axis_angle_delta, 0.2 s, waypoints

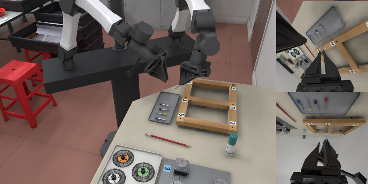R 467 57 148, 55 62 -55, -73 68 3, 15. L 494 119 133, 20 -33 -92, -31 87 -38, 8. Camera 1215 -276 703, -77 22 -60, 32 95 -5

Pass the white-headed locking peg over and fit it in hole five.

right position: 2.8 -2.1 0.3; rotation: -0.10 0.05 -0.99 2.8; gripper: 1.4
left position: 1.8 -0.8 -0.2; rotation: 0.78 -0.62 0.06 7.9; gripper: 0.3
